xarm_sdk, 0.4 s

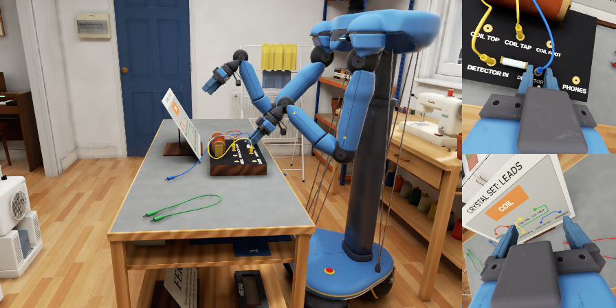R 644 -215 270, 71 0 -70, -27 -93 -27, 94. L 463 26 71, 68 2 -74, 3 -100 0, 25. Base. Camera 701 1490 493, -10 -95 -31, -100 10 1
right.set_servo_cartesian([644.5, -215.2, 270.0, -158.9, -41.4, -30.4])
right.set_gripper_position(850)
left.set_servo_cartesian([463.4, 26.3, 70.6, -179.8, -42.5, 1.3])
left.set_gripper_position(223)
base.move(0.0, 0.0, 0.0)

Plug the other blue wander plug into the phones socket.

right.set_servo_cartesian([644.2, -215.2, 269.9, -158.9, -41.4, -30.4])
left.set_servo_cartesian([429.9, 25.7, 122.3, -179.9, -42.5, 1.4])
base.move(0.0, 0.1, 0.0)
